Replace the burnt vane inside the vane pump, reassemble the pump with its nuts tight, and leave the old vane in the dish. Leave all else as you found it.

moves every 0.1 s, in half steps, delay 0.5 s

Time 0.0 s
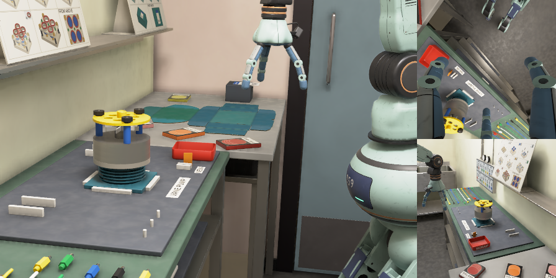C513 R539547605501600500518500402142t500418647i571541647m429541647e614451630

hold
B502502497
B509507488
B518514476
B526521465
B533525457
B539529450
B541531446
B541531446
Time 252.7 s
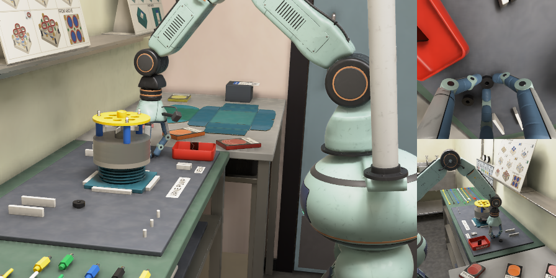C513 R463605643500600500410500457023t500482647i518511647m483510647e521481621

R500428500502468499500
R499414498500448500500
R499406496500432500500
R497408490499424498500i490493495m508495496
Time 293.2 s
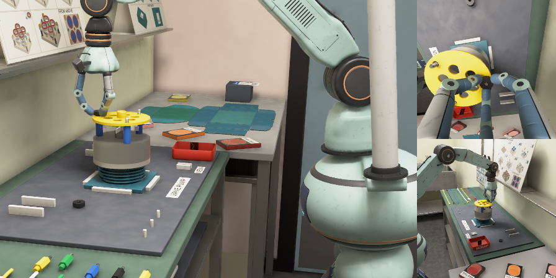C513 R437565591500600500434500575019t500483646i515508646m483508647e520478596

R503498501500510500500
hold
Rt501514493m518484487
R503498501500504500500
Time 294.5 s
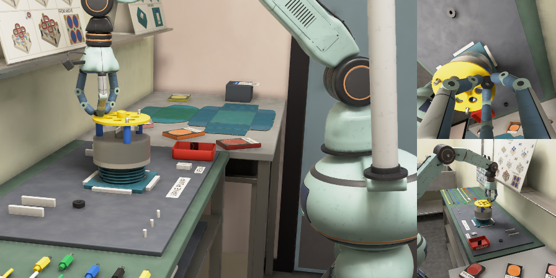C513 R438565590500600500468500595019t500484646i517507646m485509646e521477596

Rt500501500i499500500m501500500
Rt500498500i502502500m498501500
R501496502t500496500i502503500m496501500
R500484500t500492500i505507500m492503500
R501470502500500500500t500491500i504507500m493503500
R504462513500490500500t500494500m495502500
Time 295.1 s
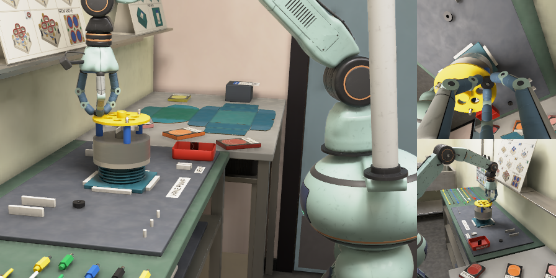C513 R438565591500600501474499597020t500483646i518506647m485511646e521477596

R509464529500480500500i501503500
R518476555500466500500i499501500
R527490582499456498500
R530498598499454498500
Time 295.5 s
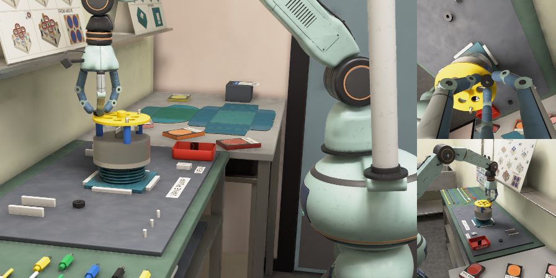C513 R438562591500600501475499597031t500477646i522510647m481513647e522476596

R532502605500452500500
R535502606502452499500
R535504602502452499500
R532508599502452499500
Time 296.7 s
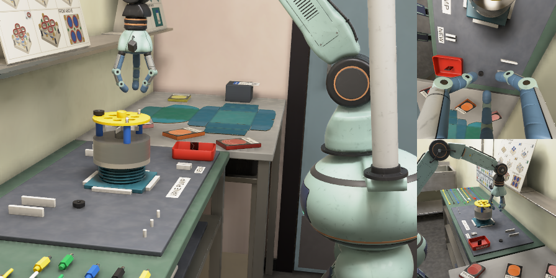C513 R454559640500600500410500543038t500473646i523513647m477514647e532469615

R506584519502454499500
R503588510502462499500
R501580502501474502500
R500562500501486502500
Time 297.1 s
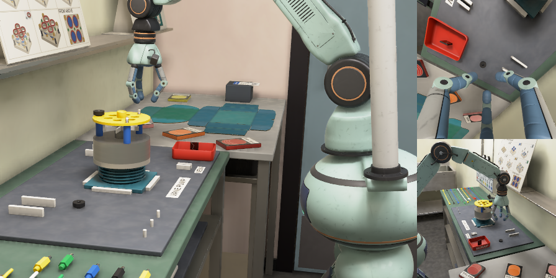C513 R458569654500600500400500508038t500473646i523513647m477514647e530472621

R500540500
R500518500
R500504500500500500500
hold
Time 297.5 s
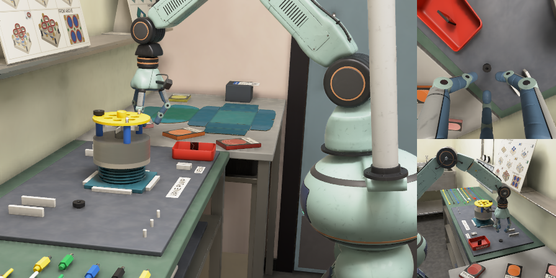C513 R459587658501600500403500475038t500473646i523513647m477514647e525479625

hold
R500508500
R500518500
R497526499
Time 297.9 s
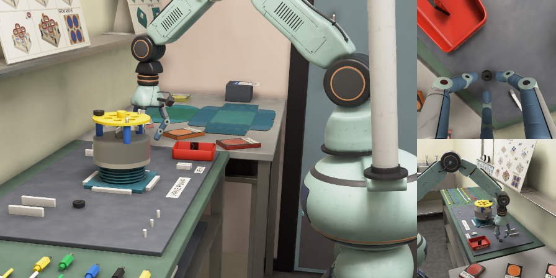C513 R459597658500600500405500469038t500473646i523513647m477514647e522483627

R497528499
R500524500
R502518499
R500510500
hold
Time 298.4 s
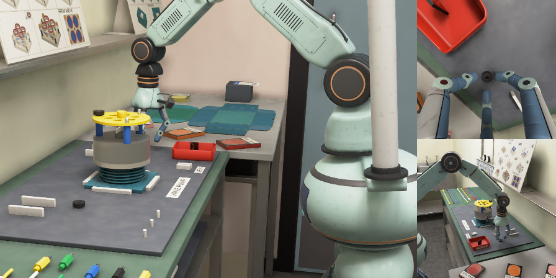C513 R459600658500600500405500469038t500473646i523513647m477514647e520485628

hold
hold
Rt500504500i495497500m504497500
hold
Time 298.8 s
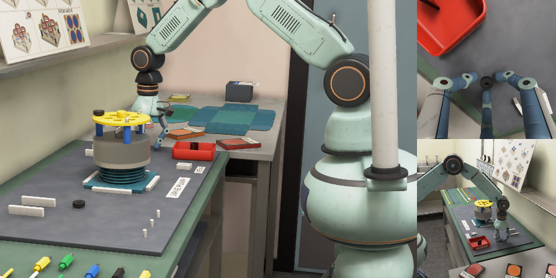C513 R459604658500600500405500469038t500473646i523513647m477514647e519486628

Rt500504500i495497500m504497500
Rt500504500i495497500m504497500
Rt500504500i495497500m504497500
Rt500504500i495497500m504497500
Rt500504500i499499499m502499500
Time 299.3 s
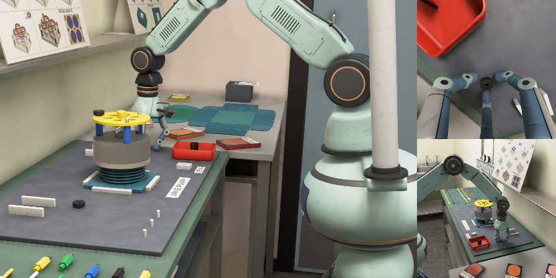C513 R459605658500600500405500469034t500475646i521512647m479513647e519487628

Rt500502499i495498498m504498498
Rt500506497i490495495m510495495
R500498500t500509495i485491492m514492492
R500486500t500510495m514492492
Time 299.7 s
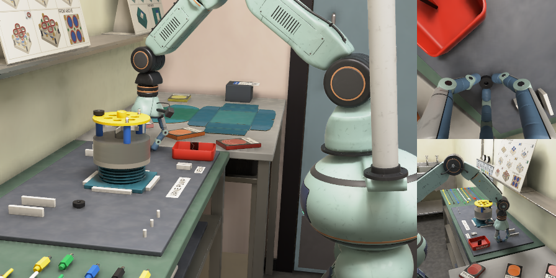C513 R459605658500600500405500469023t500480647i516509647m483510647e519486628

R500470500500498500500
R500448500500484500500m513493493
R500430500500466500500
R500414500500446500500
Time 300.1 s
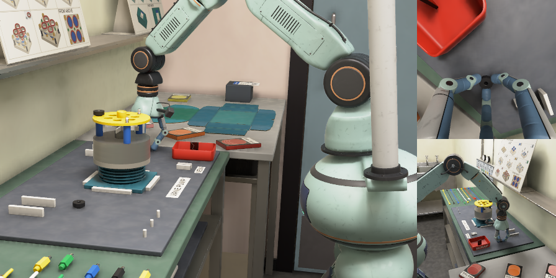C513 R459604658500600500405500469021t500481646i515509647m484509646e519486628

R499406498501430497500
R499406492501422497500
R499416484500422500500
R500424473500422500500
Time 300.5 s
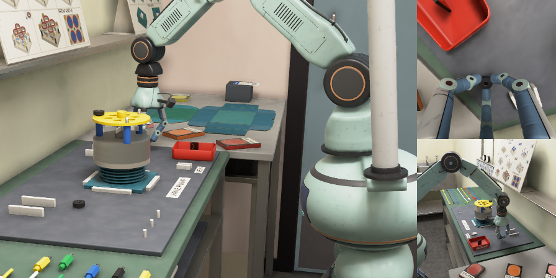C513 R459594658500600500410500457020t500481646i515508647m484509646e523481626

R502434466499424498500
R500442456499422498500
R500452448500422500500
R501462439500422500500i486493493m512492494
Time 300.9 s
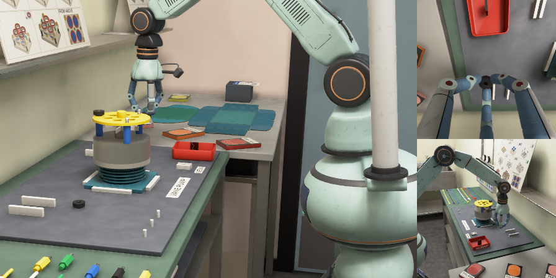C513 R459574656500600500447500415020t500481646i515508647m484509646e530473622

R502470428500422500500
R501480418500422500500
R501486411500422500500
R503494405499422498500
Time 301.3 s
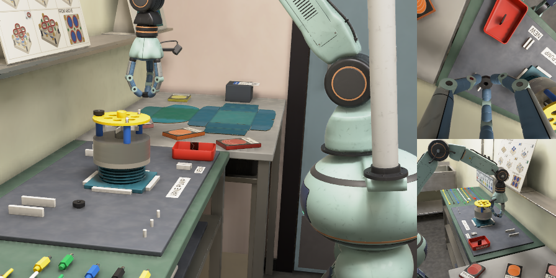C513 R459562648500600500495500400020t500481646i515508647m484509646e533469618

R503498400499422498500
R501498399500422500500
R502500403500426500500
R501508420498440501500
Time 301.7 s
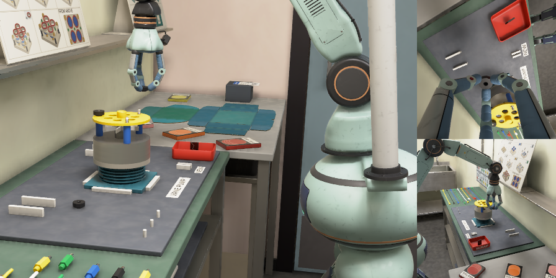C513 R459556632500600500552500414020t500481646i514508646m483509646e538465611

R502516441498456501500
R502522466498476501500
R500522487
R499512498
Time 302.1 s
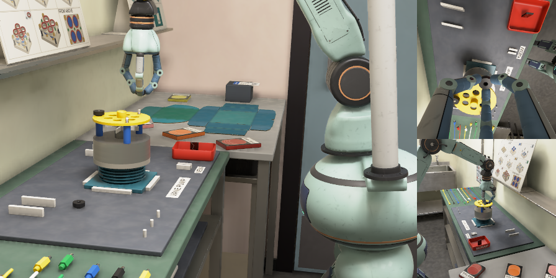C513 R460555610500600501591500458020t500481646i514508646m483509646e541462604

R500504500i488492493m514492493
hold
hold
hold
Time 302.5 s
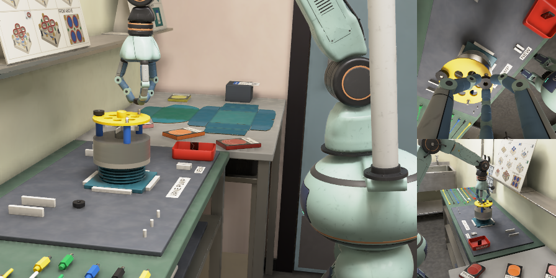C513 R460560599500600500599500485020t500481646i514508646m483509646e540462600

R501502502
hold
R501504502
hold
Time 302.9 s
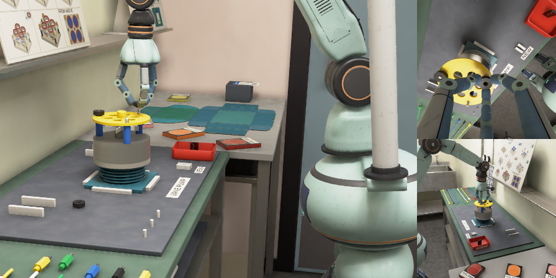C513 R460560599500600500599500484020t500481646i514508646m484509646e540463600

R500504500
hold
R500502500
R500502500500524500500
R499504498500566500500
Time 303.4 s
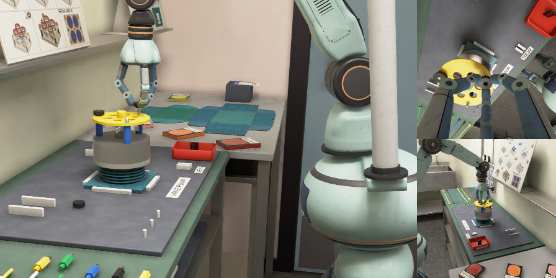C513 R460561599500600500599500484020t500481646i514508646m484509646e540463600

R499504498500596500500
R499502498499604498500
R497502499498604501500
R498502501498606501500
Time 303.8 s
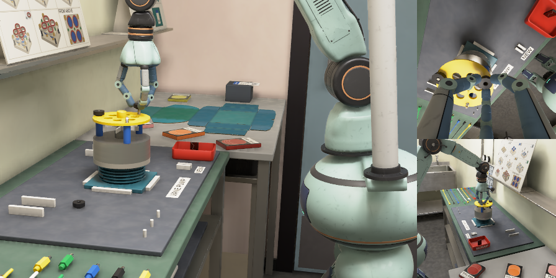C513 R460561599500600500599500484020t500481646i514508646m484509646e540463600

R500502500500606500500
R500502500500606500500
R500502500500604500500
R501502502498606501500
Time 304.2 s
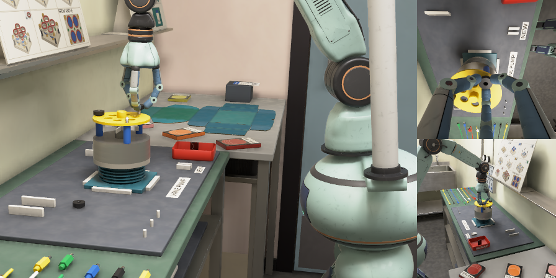C513 R460562599500600500563500423020t500481646i514508646m484509646e539463600

R498504501498606501500
R500504500497606499500
R501502502499606498500
R501502502500606500500
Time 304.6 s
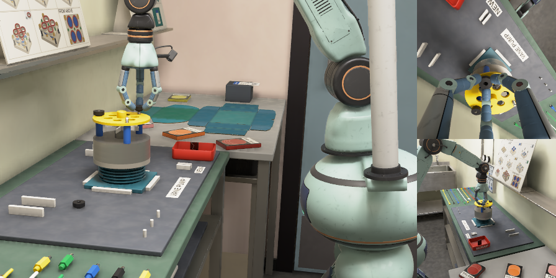C513 R460563599500600500499500400020t500481646i514508646m484509646e539463600

R501502502500604500500
R503502501500604500500
R503502501498604501500
R503504501498604501500
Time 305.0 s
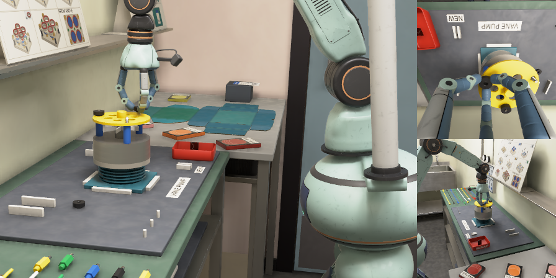C513 R460563599500600500428500431020t500481646i514508646m484509646e539463600

R503504501499606498500
R502504499499606498500i486493493m511490493
R502502499500606500500
R502502499498606501500
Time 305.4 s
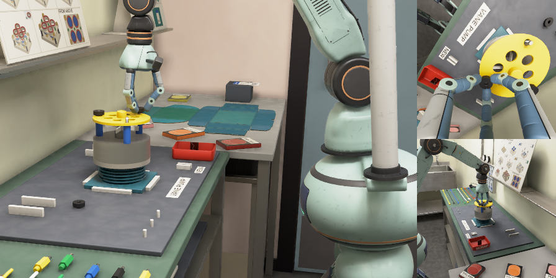C513 R460564599500600500400500503020t500481646i515508647m484510646e538463600

R502504499498606501500
R502504499499606498500
R501502497499604498500
R501502497500604500500
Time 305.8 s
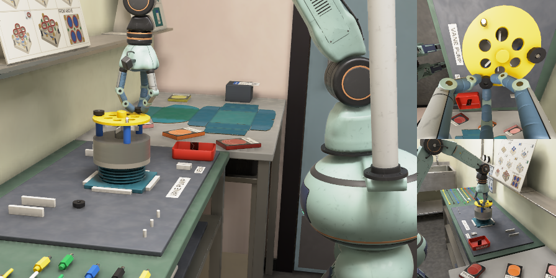C513 R460564599500600500440500580020t500481646i515508646m484509646e538464600

R501504497500606500500
R501504497498606501500
R501502497498608501500
R501502497500596500500
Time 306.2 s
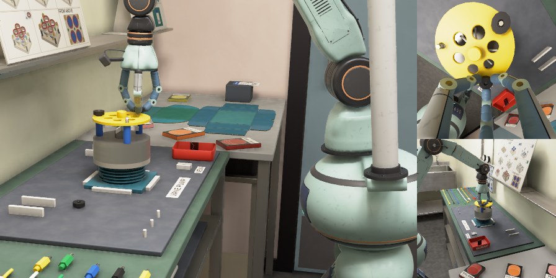C513 R460564599500600500506500600020t500481646i515508646m484509646e538464600

R499504498500556500500
hold
R499502498
hold
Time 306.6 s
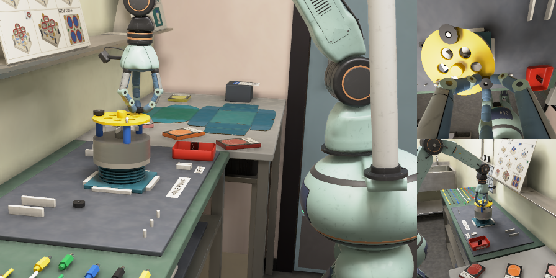C513 R460564599500600500575500566020t500481646i515508646m484509646e538464600

R500500500500500500500
hold
hold
hold
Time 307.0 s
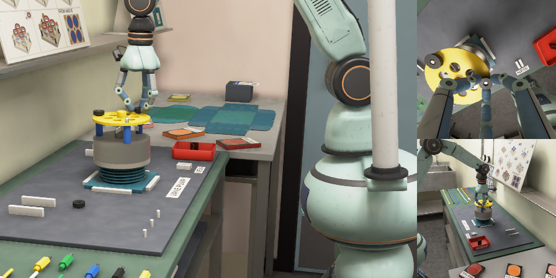C513 R460564599500600500597500526020t500481646i515508646m484509646e538463600

R499502498t500508497i490494495m510493495
R499504498500496500500t500503499i496498498m504497498
R499504498500490500500t500499500i501500500m499500500
R499502498499478498500t500497500i502501500m497502500
R499502498499440498500t500496500i504502500m496502500
R499502498500402500500
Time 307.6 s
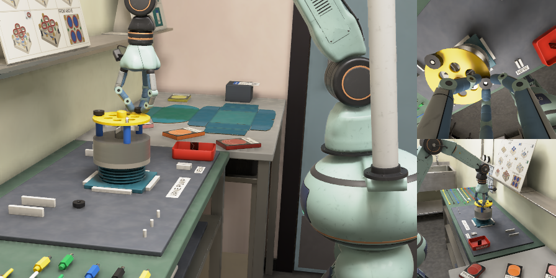C513 R460564599500600500597500526020t500481646i515508646m484508646e539463600

R500500500501386502500t500499500
R500500500503382501500t500501500
R500500500502382499500t500500501i503502500m499501500
R500500500500382500500t500499500
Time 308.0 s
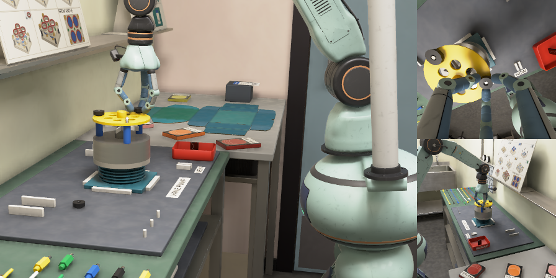C513 R460564599501600500588500548026t500478646i517510647m481510646e538464600

R500498500500382500500m499501500
R500498500502382499500t500499500
R500500500502382499500
R500500500500382500500
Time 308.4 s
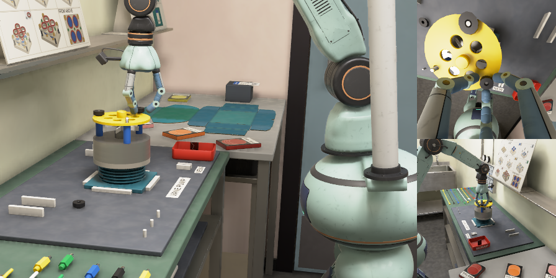C513 R460564599500600500531500595030t500477646i519511647m479511646e538463600

R500500500500382500500m500501500
R500500500502384499500
R500500500502384499500
R500498500500380500500
